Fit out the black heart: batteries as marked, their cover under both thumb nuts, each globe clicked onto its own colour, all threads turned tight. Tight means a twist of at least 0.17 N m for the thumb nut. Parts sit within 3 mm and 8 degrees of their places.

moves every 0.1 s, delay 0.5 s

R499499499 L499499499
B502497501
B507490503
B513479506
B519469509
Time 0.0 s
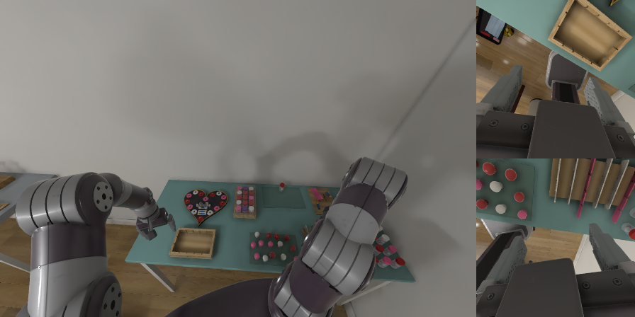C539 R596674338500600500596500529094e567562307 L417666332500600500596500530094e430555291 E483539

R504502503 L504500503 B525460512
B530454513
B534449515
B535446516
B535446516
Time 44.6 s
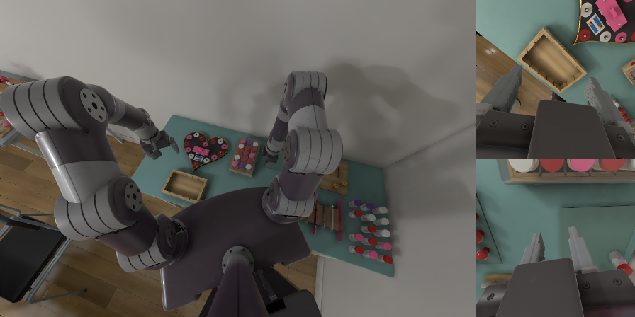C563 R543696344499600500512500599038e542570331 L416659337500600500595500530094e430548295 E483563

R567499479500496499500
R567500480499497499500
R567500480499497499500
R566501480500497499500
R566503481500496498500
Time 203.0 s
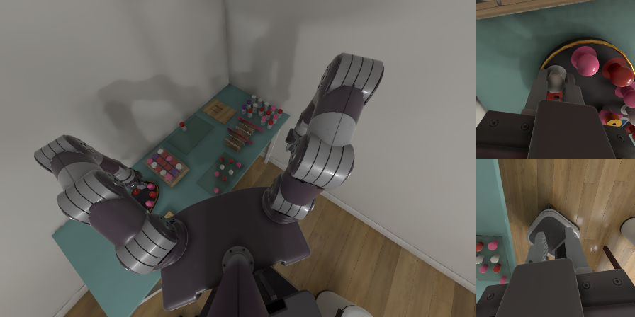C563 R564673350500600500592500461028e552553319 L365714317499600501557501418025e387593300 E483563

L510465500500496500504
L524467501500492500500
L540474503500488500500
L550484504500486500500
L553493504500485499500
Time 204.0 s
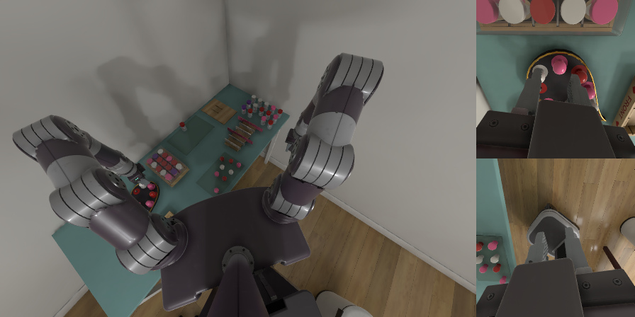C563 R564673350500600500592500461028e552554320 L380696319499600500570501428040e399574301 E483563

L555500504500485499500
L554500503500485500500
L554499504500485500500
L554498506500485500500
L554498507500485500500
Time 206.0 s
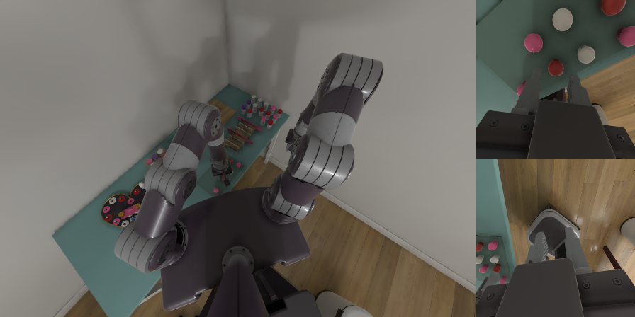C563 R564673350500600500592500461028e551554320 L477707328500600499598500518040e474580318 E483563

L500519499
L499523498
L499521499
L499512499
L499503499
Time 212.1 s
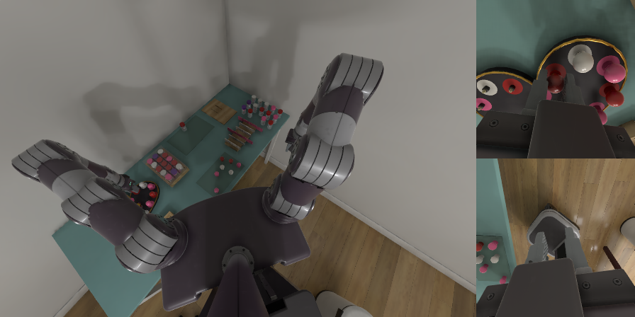C563 R564673350500600500592500461028e552554320 L358712309500600500600500498025e381590295 E483563

hold
L501505499
L501500499
L501499499
hold
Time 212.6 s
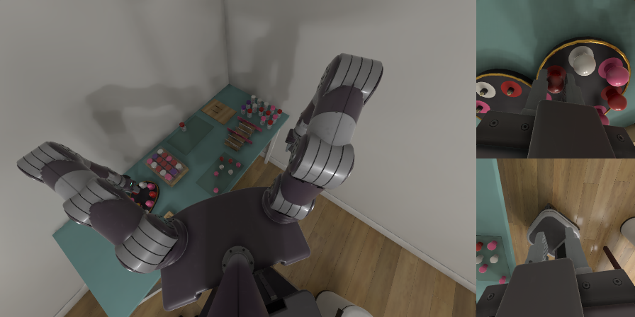C563 R563673350500600500592500461028e551554321 L356714310499600500600501498025e379593296 E483563

hold
L501499500500500499511
hold
hold
L500498499
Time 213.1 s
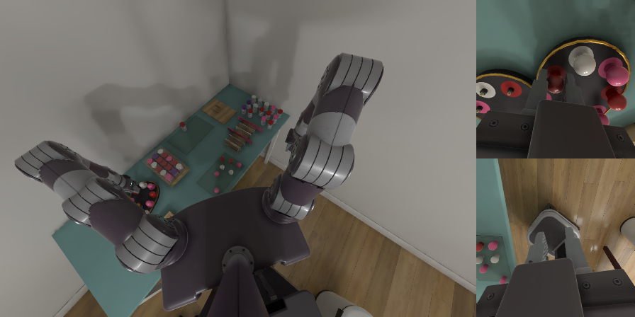C563 R564673350500600500592500461028e553554320 L358713309500600500600500498025e381592295 E483563

L500497499
L500488499
L502478499
L508468499500501501500
L517464500500503500504
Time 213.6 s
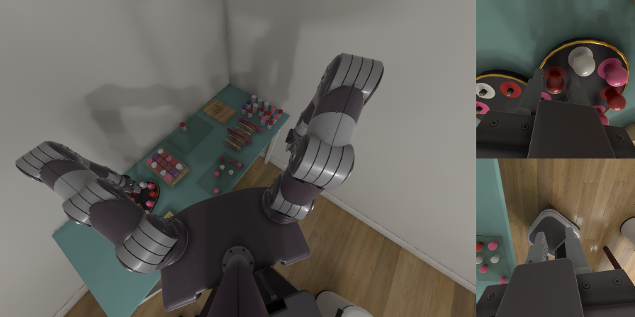C563 R564673350500600500592500461028e552554320 L358714309501600500600499498036e380592295 E483563

L533470500500504500500
L548479500500504500500
L556489500500504499500
L557495499500505499500
L551499499500504499500
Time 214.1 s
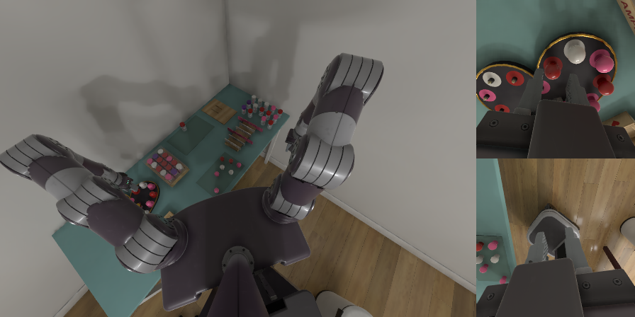C563 R564673350500600500592500461028e553554320 L360703309500600500600500497036e383584294 E483563

L543499500500503499500
L541499500500504499500
L546499500500504499500
L552499500500504499500
L556499500501504499500
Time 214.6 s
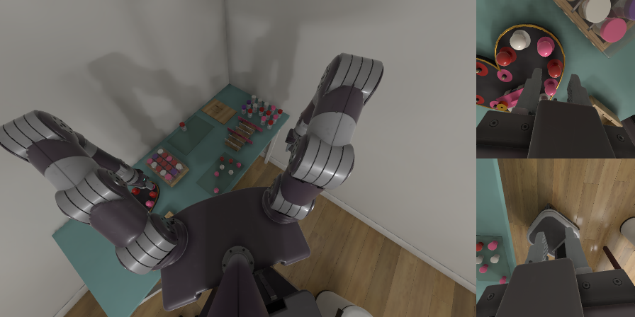C563 R564673350500600500592500461028e552554320 L385695310500600500599500489040e395570299 E483563

L557500499501505499500
L558500499500505499500
L557500499500505499500
L557500499500505499500
L557500499500505499500
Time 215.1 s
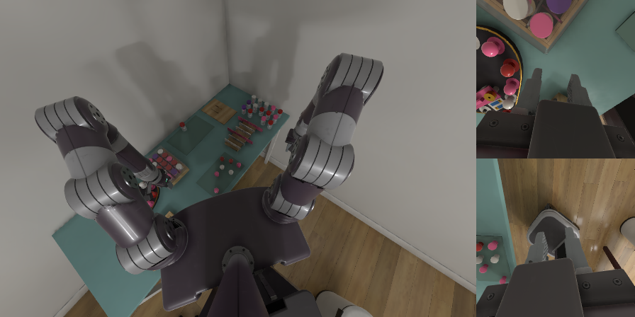C563 R564673350500600500592500461028e552554320 L411695310500600500598500483040e410569308 E483563

L557502500501505499500
L556506500501504498500
L550513500500504498500
L539520499500504499500
L523524499500503499500
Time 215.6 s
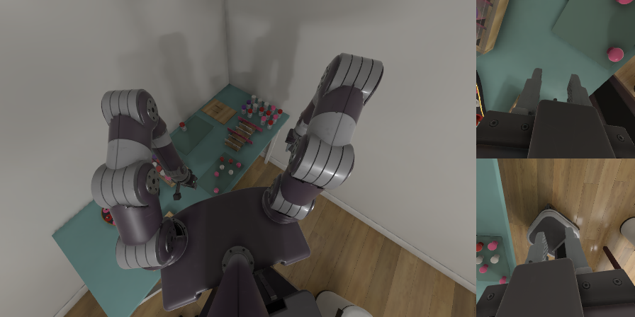C563 R564673350500600500592500461028e552554320 L441695311499600499596501474040e439569316 E483563

L508522499
L501513499
Le477506444
Le489500477
Le477501442
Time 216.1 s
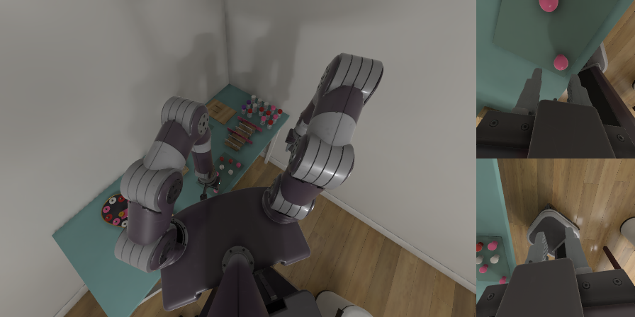C563 R564673350500600500592500461028e551554320 L466702311499600500594501467040e467574315 E483563

Le477501442
Le477501442
Le477501442
hold
hold
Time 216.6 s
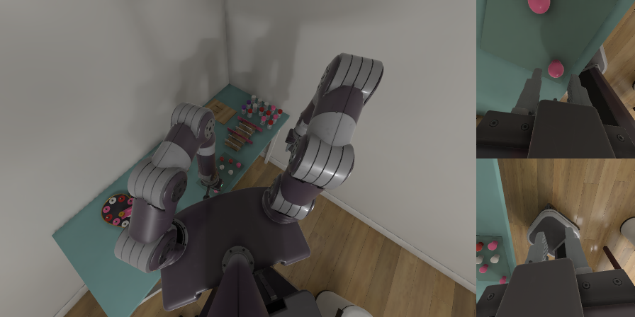C563 R564673350500600500592500461028e552554320 L467707311500600500594500466040e470580317 E483563

L500509499
L500519499500501500500
L500523499
L500520499
L499512499
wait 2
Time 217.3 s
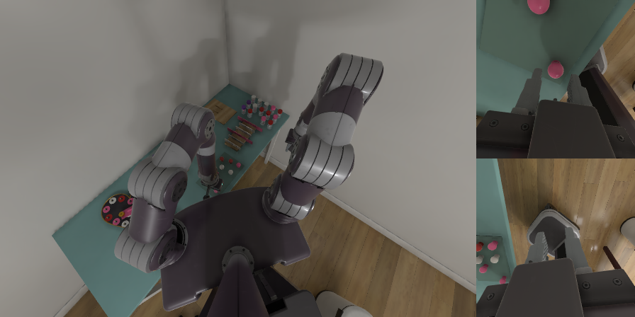C563 R564673350500600500592500461028e552554320 L467708311500600500594500466040e470582317 E483563

L500499499501500500460
L500499499
hold
hold
hold
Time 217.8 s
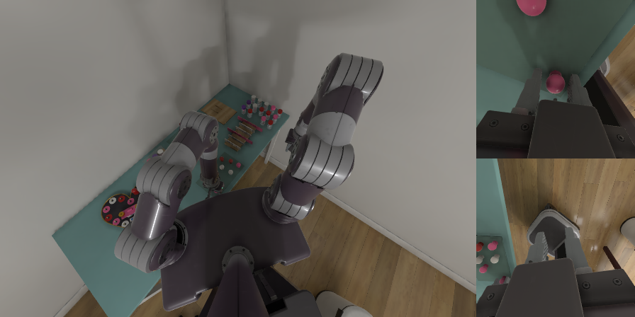C563 R564673350500600500592500461028e552554320 L467717311500600500594500465040e471591319 E483563

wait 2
L499490499
L499479499
L496467499
L489460498
L475463496499500500500
L461472494
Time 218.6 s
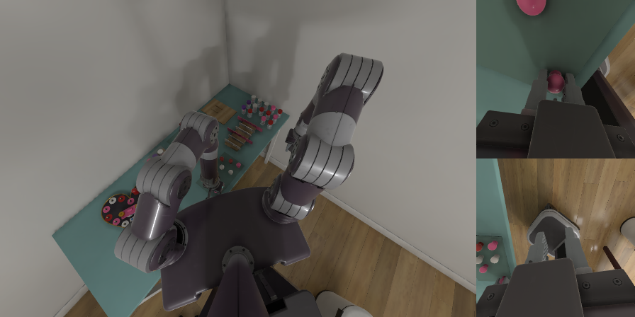C563 R564673350500600500592500461028e552554320 L467717311500600500594500465025e472591319 E483563

L451482493
L446491493
L445497492
L445499492
L445500492
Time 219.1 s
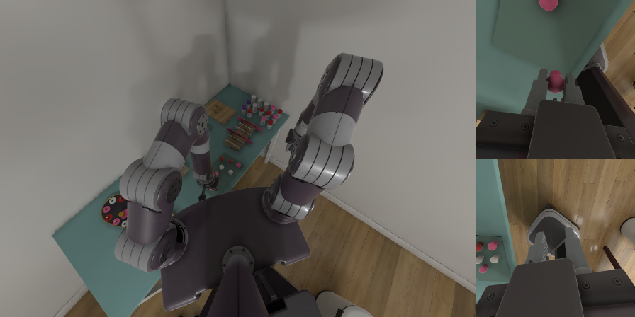C563 R564673350500600500592500461028e551554320 L462700311501600500594500465025e464574315 E483563

L446500492
L446500492
L446500492
L445499492
L447499493
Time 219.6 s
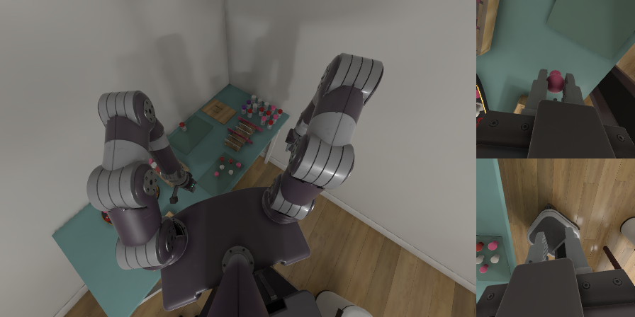C563 R564673350500600500592500461028e552554320 L435695307501600500594499465025e434569314 E483563

L452500494
Re500500499 L457500495e472502484
L463499496
L471499497
L479500497
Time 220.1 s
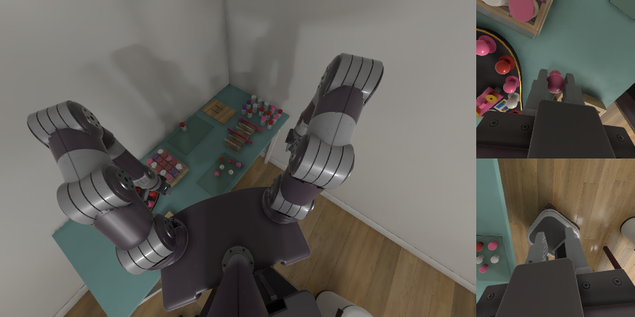C563 R564673350500600500592500461028e552554320 L407695303501600500594499465025e406569303 E483563

L482499497
L483499497
L483499498
L482499498500501500500
L471501495
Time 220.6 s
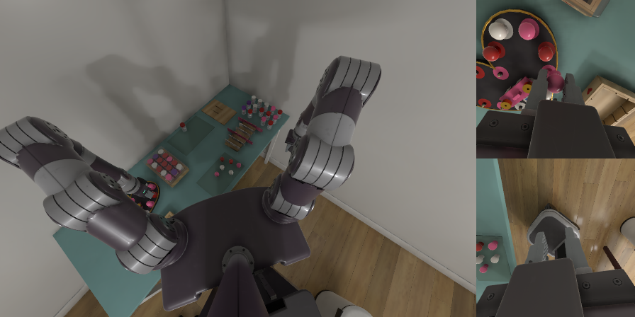C563 R564674350500600500592500461028e552555320 L386697300500600499594499465025e393570295 E483563

L458503493
L453507493
L456513493
L469517495
L486518498
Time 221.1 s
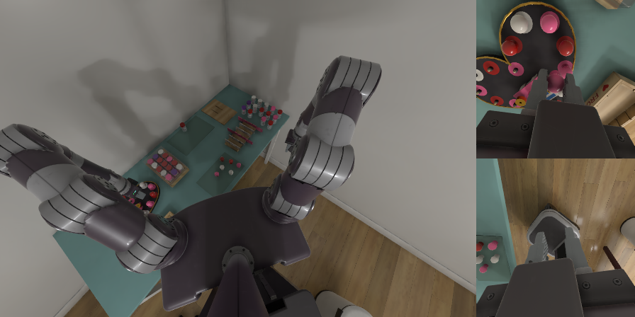C563 R564674350500600500592500461028e552555320 L376696299501600500594499465025e389571291 E483563

L496512499
hold
hold
hold
L502507500
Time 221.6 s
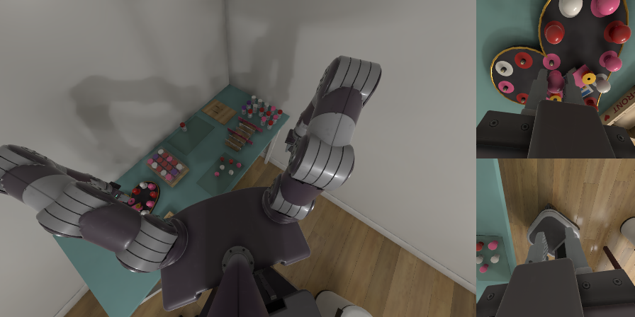C563 R564674350500600500592500461028e553555320 L355702296501600500593499464025e379581285 E483563

L502514500501500500500
L501515499
L501512499
L501510499
L501509499
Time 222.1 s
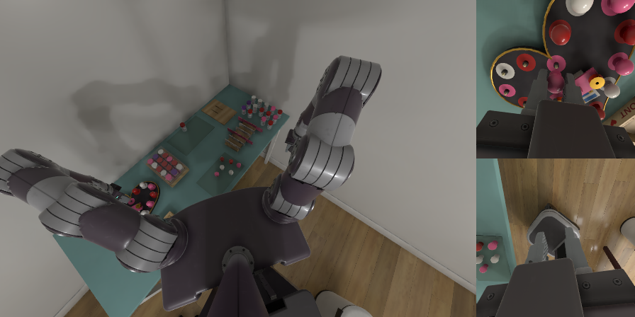C563 R564674350500600500592500461028e552555320 L354705296500600500593499464025e378584285 E483563

L501509499
L501509499
L501509499
L501511499
L501511499
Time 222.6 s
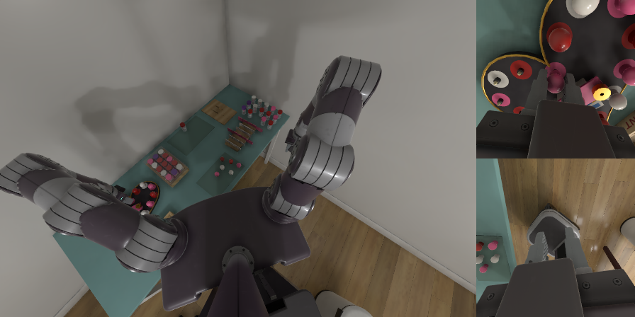C563 R564674350500600500592500461028e552555320 L354713296501600500593500464025e376590285 E483563

L501510499
L501505499
L501499499
L501498499
hold
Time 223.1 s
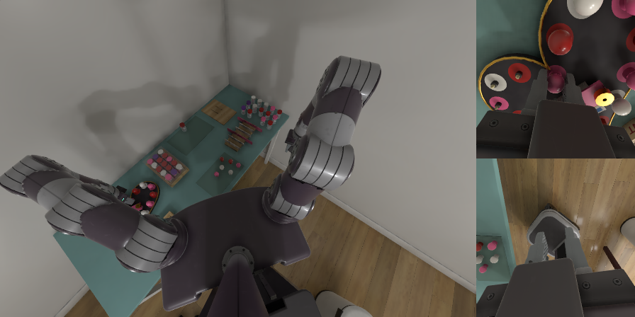C563 R563674350500600500592500461028e551555320 L353715296500600501593501464025e375593286 E483563

hold
L501498499500500500511
hold
hold
hold
